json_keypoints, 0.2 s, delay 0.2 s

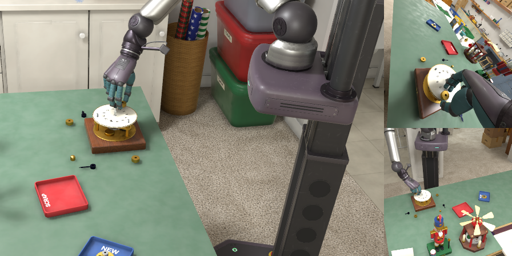R 516 -58 98, 0 0 -100, 37 93 0, 29, tips 15 25 124, 24 69 125, 6 68 125, -10 40 66, -22 40 58. Base. Camera 260 1416 977, 2 -84 -54, -99 -9 11
{"arm": {"points": [516.4, -57.9, 218.2, 507.4, -80.6, 98.2, 525.4, -34.9, 98.3], "thumb": [14.7, 24.6, 124.3], "index": [23.8, 69.1, 125.1], "middle": [6.0, 68.4, 125.3], "ring": [-10.2, 40.4, 65.8], "little": [-21.6, 39.6, 58.0]}, "base": [0.0, 0.0, 0.000]}

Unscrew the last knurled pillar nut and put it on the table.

{"arm": {"points": [516.2, -57.8, 219.0, 491.6, -61.9, 99.0, 540.3, -53.0, 98.9], "thumb": [14.6, 24.2, 124.4], "index": [23.5, 69.4, 125.1], "middle": [6.0, 67.7, 125.2], "ring": [-10.3, 40.4, 65.5], "little": [-21.2, 39.6, 59.1]}}
